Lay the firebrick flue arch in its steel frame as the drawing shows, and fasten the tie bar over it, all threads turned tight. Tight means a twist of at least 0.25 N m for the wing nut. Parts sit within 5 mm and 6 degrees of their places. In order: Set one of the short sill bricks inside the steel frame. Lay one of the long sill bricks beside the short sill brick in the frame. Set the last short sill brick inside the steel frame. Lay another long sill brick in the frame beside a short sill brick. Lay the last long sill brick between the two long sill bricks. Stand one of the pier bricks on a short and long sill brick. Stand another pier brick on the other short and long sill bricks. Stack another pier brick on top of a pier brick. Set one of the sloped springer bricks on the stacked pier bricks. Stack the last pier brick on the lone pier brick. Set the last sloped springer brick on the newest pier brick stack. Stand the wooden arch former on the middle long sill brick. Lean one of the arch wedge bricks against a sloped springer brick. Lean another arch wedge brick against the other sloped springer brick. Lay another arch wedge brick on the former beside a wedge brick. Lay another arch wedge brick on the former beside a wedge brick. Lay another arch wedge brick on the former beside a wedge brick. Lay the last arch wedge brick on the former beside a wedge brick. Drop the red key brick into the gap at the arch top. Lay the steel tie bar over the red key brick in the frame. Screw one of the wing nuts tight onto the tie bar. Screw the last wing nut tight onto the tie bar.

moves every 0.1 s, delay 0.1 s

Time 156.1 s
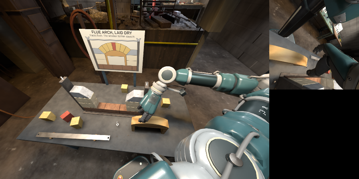C548 R515610305470595510467500406074t515502625i523591626m506591626r490540566l478539560e608554293

R518523497500484500500
R509514499500491499500
R503505499
hold
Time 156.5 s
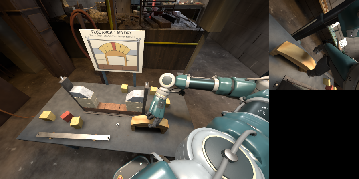C548 R523620303466594502491499400074t515502625i523591626m506591626r490540566l478539560e608554293

hold
R499509499t500502500i500499500m500497500
R499517499t500504500i500496500m500495500
R499520499t500504500
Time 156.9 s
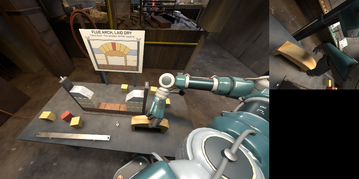C548 R524621303467594501491498400074t515502625i523591626m506591626r490540566l478539560e607554294

R499518499t500504500i500496500m500495500
R500515499t500504500i500496500m500495500
R500510499t500504500m500495500
R500506499t500504500i500496500m500495500
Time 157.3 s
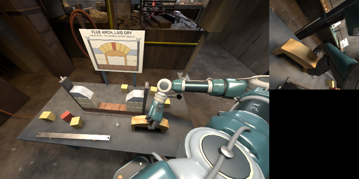C548 R523629303467594501491498400063t515507625i523586626m506584626r490540566l478539560e606555296

R499504499t500504500i500496500m500494500
Rt500504500i500496500m500494500
Rt500504500i500496500m500494500
Rt500504500i500495500m500500499
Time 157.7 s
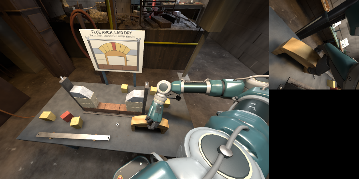C548 R523631303467594501491498400053t515512625i523581626m506578626r490540566l478539560e606556296

R500500499t500504500i500495500
Rt500499500i500495500
Rt500506499m500496499
Rt501521496i499489498m500489498r500500497l501501498
Rt503536490i499483496m500483495
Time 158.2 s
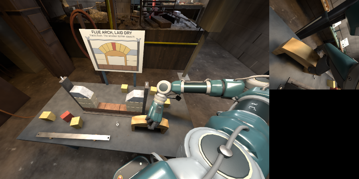C548 R524631303467594501491498400047t515515624i523576626m506577625r490540566l478539560e606556296

Rt504539488i498480495m500481494r500500497l501500497
Rt504540487i498479495m499480494r500500497l501500497
R499494499r500500497
R498486499r500500497l500500498
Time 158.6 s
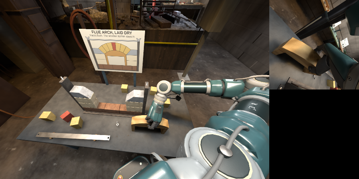C548 R524631303467594501491498400044t515517624i523576626m506576625r490540563l479539557e606556296

R495474499r500500497l500500498
R491461499
R485453501r500501497l500501498
R478448503
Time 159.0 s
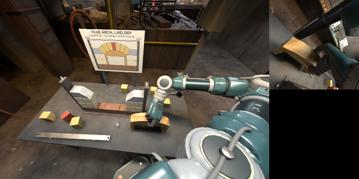C548 R521621304467594501491498400044t516517624i523576626m506575625r490540559l479539554e606555295

R472446504
R468446505r500501498l500501498
R466447506
R463449507
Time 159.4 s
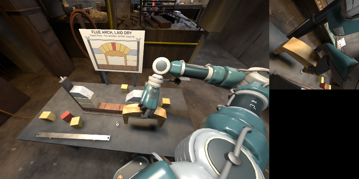C548 R509596307467595502491499400043t516517624i523576626m506575625r490542557l478541552e597553308

R461451508r499502499l500501500e468475530
R459453510e463470529
R457455512e460474527
R455459514e457478525
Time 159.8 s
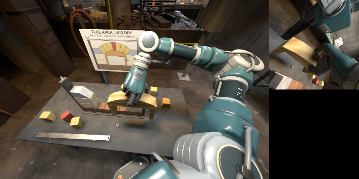C548 R495578311468595502491499400043t516517624i523576626m506575625r490543556l478542551e586544318

R453465519e455480522
R452473524e451484520
R453486531e451490517
R457502537e455498514
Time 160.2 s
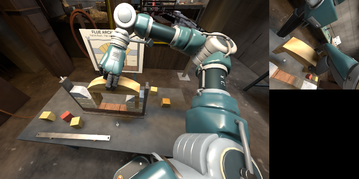C548 R472563321468595502491499400043t516517624i523576626m506575625r489543556l478542551e560535330

R466516538e465505510
R476523534501501501500t502540487m500480493e473510508
R486525526e484512505
R493523516e489511504
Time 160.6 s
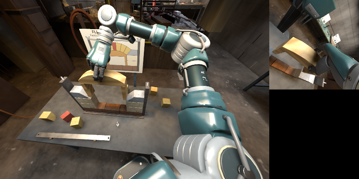C548 R460569335468595502491499400043t516517624i523576626m506575625r489543556l478542551e549537333

R497516508e495507502
R499506502
hold
hold
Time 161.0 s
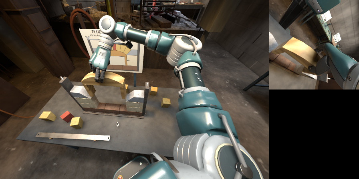C548 R458576340467594502491499400043t515517624i523575626m506575625r489543556l478542551e546539334

R500504498
R500510498501500500500
R500512498
R500511498
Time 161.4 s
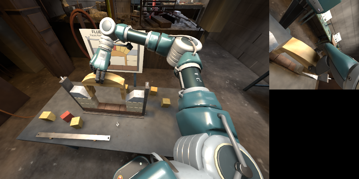C548 R458579340467594503491500400043t515517624i523575626m506575625r489543556l478542551e547541335

R500510498
R500509498
R500505498
hold
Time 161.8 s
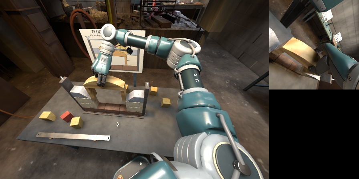C548 R458584340467594503491500400043t515517624i523575626m506575625r489543556l478542551e547543335

hold
R500505499
R500513499
R500518499e502505500
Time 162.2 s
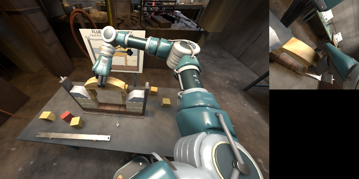C548 R458586340467594503491500400043t515517624i523575626m506575625r489543556l478542551e547544335

R500518498
R500515498
R500513498
R500512498
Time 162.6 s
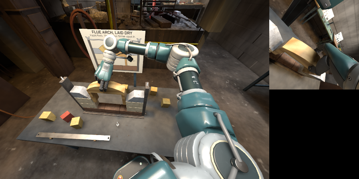C548 R458595340467594503491500400043t515517624i523575626m506575625r489543556l478542551e548548335

R500511498
R500510499
R500508499
R499504498
